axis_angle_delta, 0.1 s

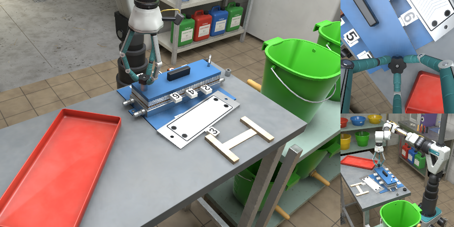R 449 -341 111, -1 0 -100, 36 -93 0, 28, tips 0 -19 200, 17 10 200, -19 11 201. Base. Camera 987 -841 587, -51 58 -63, 72 69 7

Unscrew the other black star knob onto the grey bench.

position: 0.0 0.0 -0.6; rotation: 0.59 -0.80 -0.09 0.1; gripper: 1.2; thumb: 0.0 1.2 -0.6; index: -1.5 -0.9 -0.7; middle: 1.8 -1.0 -0.8
base: 0.0 0.0 0.0
